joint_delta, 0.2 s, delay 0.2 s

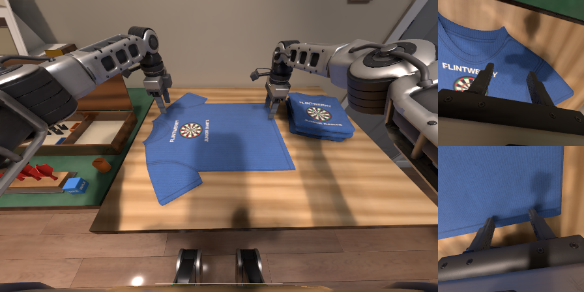R joints 95 10 -125 28 -57 79 -77, 627 -208 845, 0 0 -100, 100 1 0, 62. L joints 87 20 -81 44 82 -92 -66, 613 208 880, 2 0 -100, 100 1 2, 60. Torso joints 331. Base. Head 0 49. Camera 118 0 1201, 66 0 -75, 0 -100 0

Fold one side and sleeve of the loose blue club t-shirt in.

R489494501485499498493500 L470458500401488532444500 B500500500
